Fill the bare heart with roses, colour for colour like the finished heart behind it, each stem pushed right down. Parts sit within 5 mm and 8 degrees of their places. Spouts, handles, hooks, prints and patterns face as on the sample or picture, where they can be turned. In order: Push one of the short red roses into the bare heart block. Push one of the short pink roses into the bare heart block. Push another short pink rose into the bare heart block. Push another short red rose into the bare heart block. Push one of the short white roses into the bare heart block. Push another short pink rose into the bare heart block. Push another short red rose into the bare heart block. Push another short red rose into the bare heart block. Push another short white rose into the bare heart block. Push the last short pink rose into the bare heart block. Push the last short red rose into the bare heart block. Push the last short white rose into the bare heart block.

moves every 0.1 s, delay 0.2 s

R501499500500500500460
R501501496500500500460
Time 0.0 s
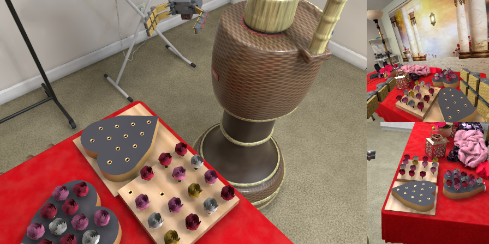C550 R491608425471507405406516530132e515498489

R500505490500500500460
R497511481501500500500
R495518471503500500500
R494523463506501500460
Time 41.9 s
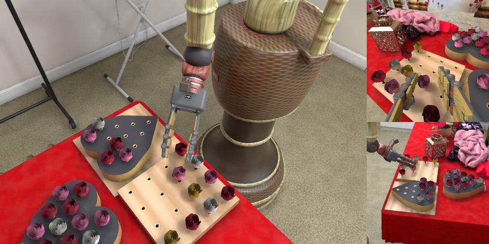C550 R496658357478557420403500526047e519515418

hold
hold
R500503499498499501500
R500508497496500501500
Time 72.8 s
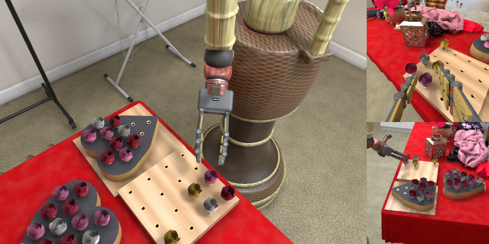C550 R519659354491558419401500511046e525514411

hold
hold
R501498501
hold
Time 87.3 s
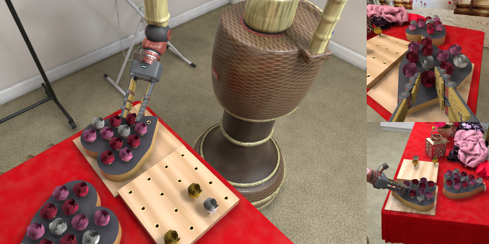C550 R461666399472556422406499533035e491523454

hold
hold
hold
R501491503
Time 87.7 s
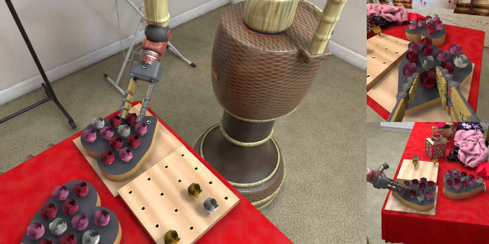C550 R461666399472556422406499534040e491523454

R503481505
R508469504500499500500
R514462498500498500500
R522462486500494500500
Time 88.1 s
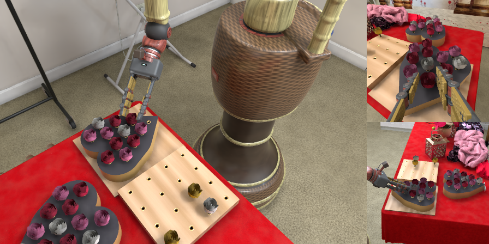C550 R461663400472557423406499534040e493520455

R530469474500489500507
R533479464500485500500
R534488459500483499500
R532494459499481499500
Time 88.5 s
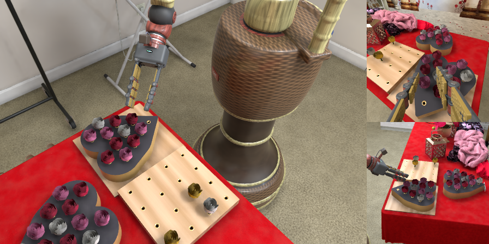C550 R469648395478557421403498526040e503506453

R531498461499481500500
R529501462500481500500
R528502462500481500500
R528504462500481499500
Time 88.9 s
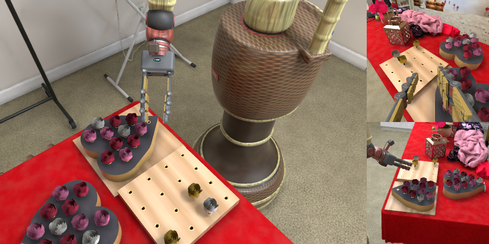C550 R482646378498557418400499501047e507504443

R528506462499482499500
R528508460499482500500
R529510459500482500500
R530512457500483500500
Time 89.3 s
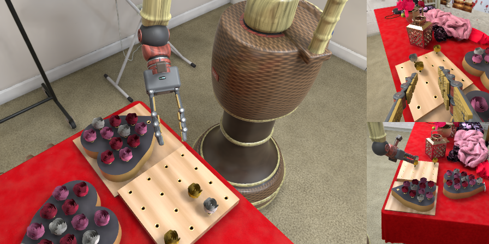C550 R494648361520558421403500475047e507507431

R530514457500485500500
R529515458499489500500
R526515463499493500500
R520514473499496500500
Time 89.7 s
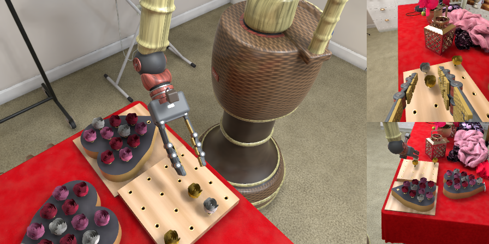C550 R506653343539558428412500453047e508514416

R512511484
R505506493
hold
hold
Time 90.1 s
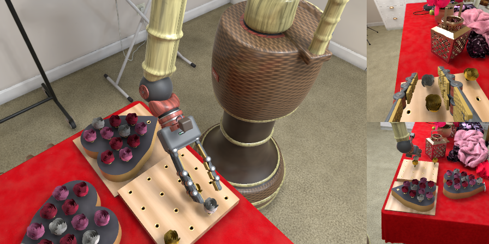C550 R514659330544558431416500446047e511521405

hold
R503503499
R504508496500500499500
R505512495499500499500
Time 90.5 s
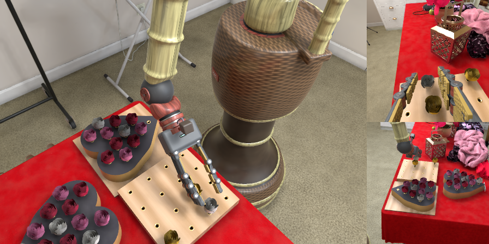C550 R514660330544558431416500446047e511522405

R503513496499500499481
R503511498
R502508499
R501504500
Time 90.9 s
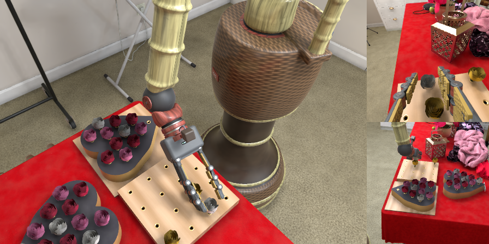C550 R516665328545557431416500446047e510527402

hold
hold
hold
hold
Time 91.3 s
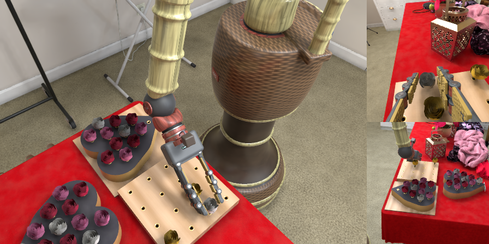C550 R516668327545556431416500446039e510530401

R501499501
hold
hold
R501490502500500500496
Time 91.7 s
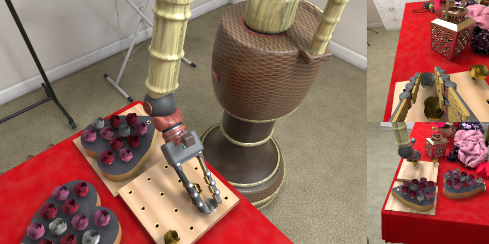C550 R516668327545556431416500446031e510530401

R501481502
R500469504
R497463509500501500500
R490461519499505500500
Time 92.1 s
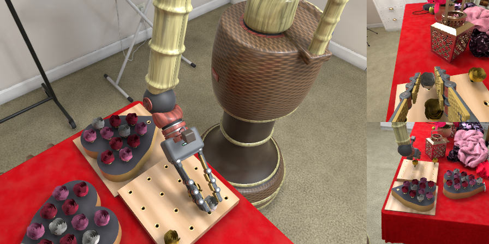C550 R516663327544557430416500446031e511527402

R484465530499510500500
R480473537500514500500
R479481538500517500500
R481489536501518499500
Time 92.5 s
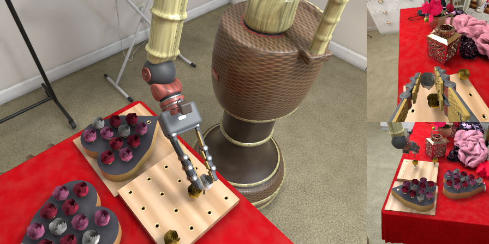C550 R512650334539556427412500453031e514513412

R482493534501519500500
R483496532501519500500
R484497531500518500500
R484498530500518500500
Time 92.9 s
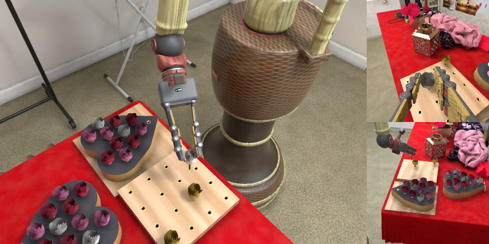C550 R503644351516557419402500480031e516505424

R483498530500519500500
R484499529501519500500
R484500529501519500500
R484502530501519500500
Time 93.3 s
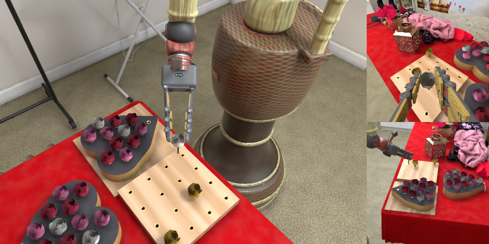C550 R497644362498557418400501503031e518503432

R483503531500519500500
R482503532500519501500
R481504533501519501500
R480507536501519500500
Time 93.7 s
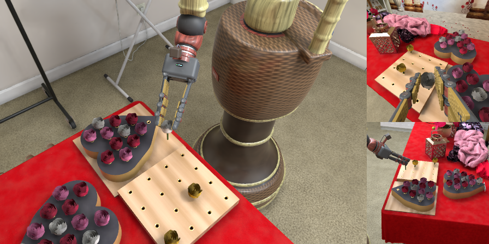C550 R489645376474557422405501533031e520502436

R478509538500518500500
R476512540500515500500
R476515539501512500500
R482516530501507500500
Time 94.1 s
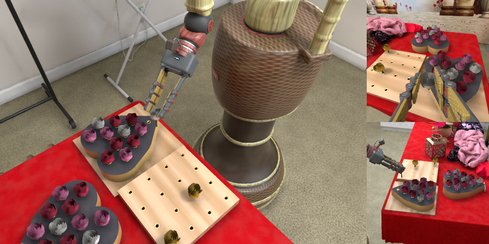C550 R480648390455557431417501555031e519504440

R490515518
R497509508
R500502503
Re480502492
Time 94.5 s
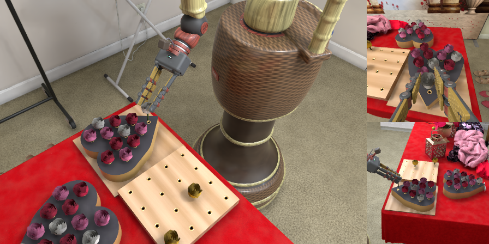C550 R474655401450558436421500562031e511510446

Re480502492
hold
hold
R501502501499500500500e492506499
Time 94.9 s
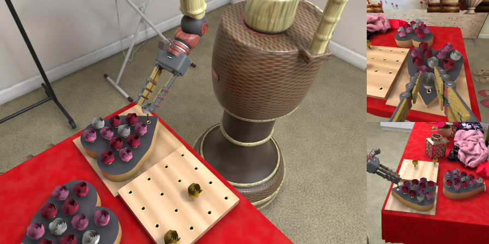C550 R474655401450558436422500562031e508511445

R501505502498500500500e489511499
R500509501e488514498
R500511501
R501512501
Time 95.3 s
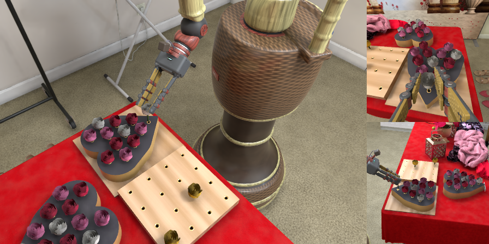C550 R474657401450557435422501562031e505513444

R501514501
R501514501
R501513501
R501509501
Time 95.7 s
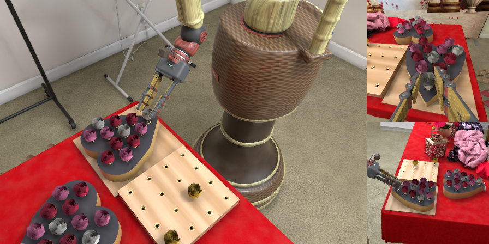C550 R474663401450557435422501562031e501519443

R501505501500500500510
R501504502501500499509
R501502501
hold
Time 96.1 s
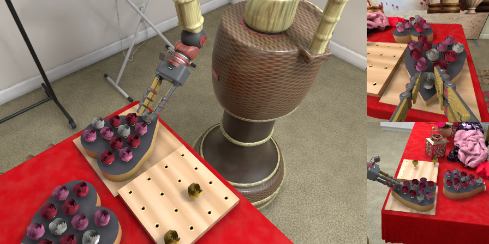C550 R473665401449555434421501562031e499523443

hold
hold
hold
R501498502
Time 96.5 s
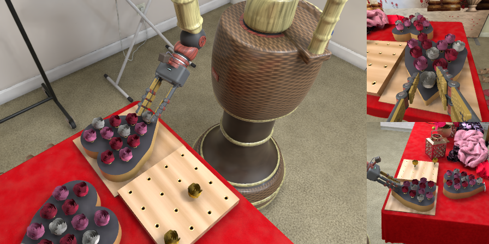C550 R473666401450557435422501562040e499523442

hold
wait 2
R502493502
R504485505
R507476509
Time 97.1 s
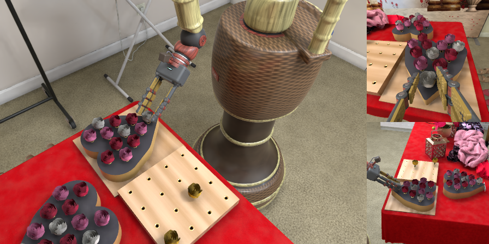C550 R474666401450557435422501562040e499523443

R509468513500500500520
R512462517
R515461519499500500540
R516464520
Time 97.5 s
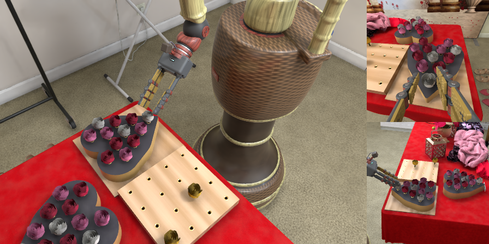C550 R476658404450557435422501562040e504514447

R514469519
R511476515
R508485510
R503492505
